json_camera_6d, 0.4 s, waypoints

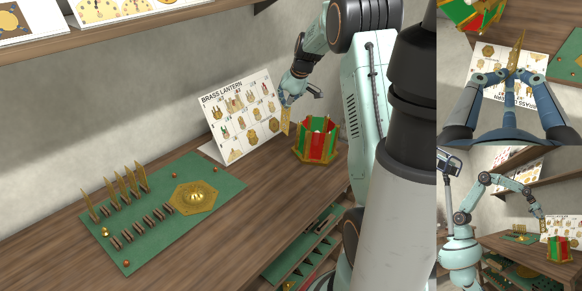R 243 -152 1079, -8 52 85, -95 23 -22, 0, tips 0 -9 146, 6 4 146, -5 4 146. Base. Camera 1587, -5 -82 -57
{"arm": {"position": [0.243, -0.152, 1.079], "rotation": [0.308, 0.826, -0.471, -0.948, 0.228, -0.221], "gripper": 0.000, "thumb": [0.000, -0.009, 0.146], "index": [0.006, 0.004, 0.146], "middle": [-0.005, 0.004, 0.146]}, "base": [0.000, 0.000, 0.000]}

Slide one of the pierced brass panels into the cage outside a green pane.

{"arm": {"position": [0.317, -0.185, 1.109], "rotation": [0.262, 0.839, -0.476, -0.964, 0.202, -0.175], "gripper": 0.022, "thumb": [0.000, 0.013, 0.133], "index": [-0.018, -0.011, 0.126], "middle": [0.020, -0.012, 0.125]}, "base": [0.000, 0.000, 0.000]}
